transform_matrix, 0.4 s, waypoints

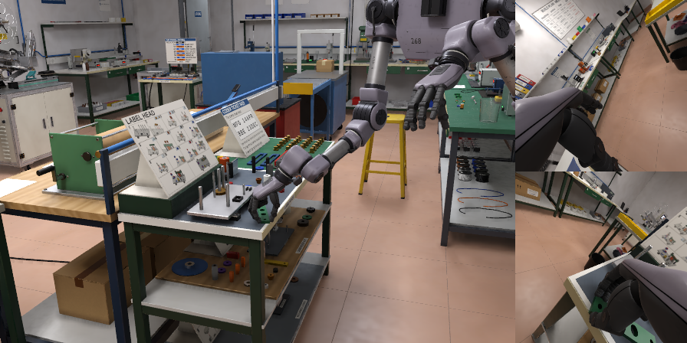R 508 -291 815, 3 -2 -100, 85 -53 3, 25, tips 14 24 124, 22 64 125, 5 64 125, -12 43 55, -28 39 51. L 438 231 1196, 13 16 -98, -99 11 -12, 96, tips 15 12 123, 26 -105 124, 5 -106 125, -16 -106 122, -40 -102 103. Base. Camera 1379 836 1424, -57 -76 -30, -79 61 -2
right matrix: 0.530 0.848 0.026 0.508 0.848 -0.529 -0.017 -0.291 -0.001 0.031 -1.000 0.815; gripper: 0.025; thumb: 0.014 0.024 0.124; index: 0.022 0.064 0.125; middle: 0.005 0.064 0.125; ring: -0.012 0.043 0.055; little: -0.028 0.039 0.051
left matrix: -0.086 -0.987 0.133 0.438 -0.981 0.107 0.161 0.231 -0.173 -0.117 -0.978 1.196; gripper: 0.096; thumb: 0.015 0.012 0.123; index: 0.026 -0.105 0.124; middle: 0.005 -0.106 0.125; ring: -0.016 -0.106 0.122; little: -0.040 -0.102 0.103
base: 0.000 0.000 0.000

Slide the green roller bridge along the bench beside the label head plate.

right matrix: 0.245 0.969 0.029 0.474 0.970 -0.245 -0.009 -0.292 -0.001 0.030 -1.000 0.815; gripper: 0.009; thumb: 0.016 0.049 0.116; index: 0.021 0.051 0.121; middle: 0.005 0.052 0.120; little: -0.028 0.040 0.051
left matrix: -0.086 -0.987 0.134 0.438 -0.981 0.107 0.161 0.231 -0.174 -0.117 -0.978 1.196
